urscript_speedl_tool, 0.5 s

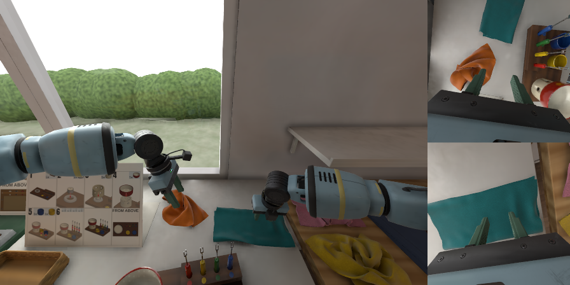R 195 524 351, 1 98 18, 100 0 -7, 43. L -120 387 335, 29 96 -1, -1 -1 -100, 55. Base. Head 0 29. Camera 577, 0 48 88, 100 0 0

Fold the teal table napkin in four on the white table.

speedl(in_tool([-0.001, 0.104, 0.017, 0.01, 0.02, 0.00]), a=5) # right
rq_move(155) # right
speedl(in_tool([0.000, 0.000, 0.000, 0.00, 0.00, 0.00]), a=5) # left
rq_move(128) # left
set_base([0.000, 0.000, 0.000])
set_head([0.00, 0.00])
